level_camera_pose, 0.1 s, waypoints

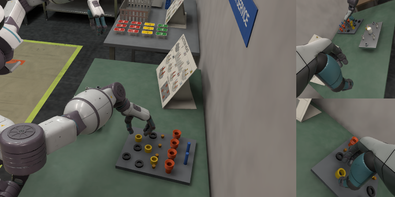R 11 905 980, 0 100 0, 100 0 5, 44, tips 21 26 153, 34 90 154, 9 91 154. L -256 677 1570, 0 100 0, -62 0 78, 50, tips 21 -23 153, 30 -93 155, 6 -94 154. Base. Camera 981, 4 59 81, 100 -6 0
R503726495500600500600500505044t500500500i500500500m500500500 L436669643500600500438500578050t500500500i500500500m500500500 B500500500

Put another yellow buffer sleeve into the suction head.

R503729495500600500600500505044i500501499 L436669642500600500437500578049
